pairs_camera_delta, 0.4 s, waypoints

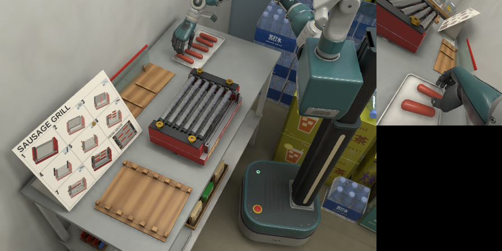R -12 -353 1700, -2 61 79, -64 60 -47, 33, tips 15 23 125, 21 71 126, 4 71 125, -12 72 122, -27 74 109. Base. Camera 1196, 1 -61 -79

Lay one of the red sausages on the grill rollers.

position x=+0 y=+15 z=+15 rotation rx=-5.8 ry=-5.0 rz=+0.0 thumb thumb_x=+0 thumb_y=+0 thumb_z=+0 index index_x=+0 index_y=+0 index_z=+0 middle middle_x=+0 middle_y=+0 middle_z=+0 little little_x=+0 little_y=+0 little_z=+0 | base forward=+0 left=+0 turn_left=+0.0
